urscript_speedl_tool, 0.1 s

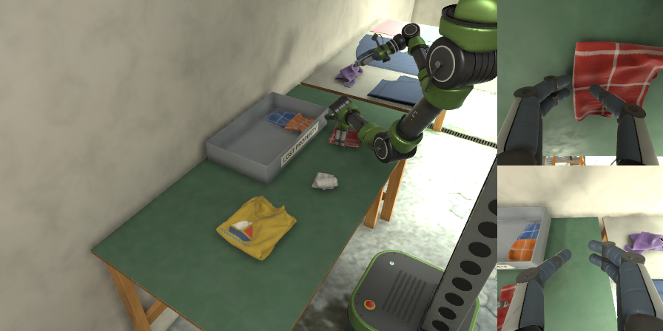R 475 743 1665, -66 57 49, 56 -8 83, 25, tips 0 -21 146, 12 21 146, -12 21 147. L 369 981 1382, 4 100 8, 46 -9 88, 28, tips 0 23 145, 12 -22 146, -12 -22 147. Base. Camera 1004, -3 62 78, 100 4 0

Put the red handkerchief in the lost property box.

speedl(in_tool([0.000, 0.000, 0.000, 0.00, 0.00, 0.00]), a=5) # right
rq_move(204) # right
set_thumb([0.000, 0.000, 0.000]) # right
set_index([0.000, 0.000, 0.000]) # right
set_middle([0.000, 0.000, 0.000]) # right
speedl(in_tool([0.001, 0.002, 0.024, 0.20, -0.01, -0.12]), a=5) # left
rq_move(198) # left
set_thumb([0.000, 0.000, 0.000]) # left
set_index([0.000, 0.000, 0.000]) # left
set_middle([0.000, 0.000, 0.000]) # left
set_base([0.000, 0.000, 0.00])
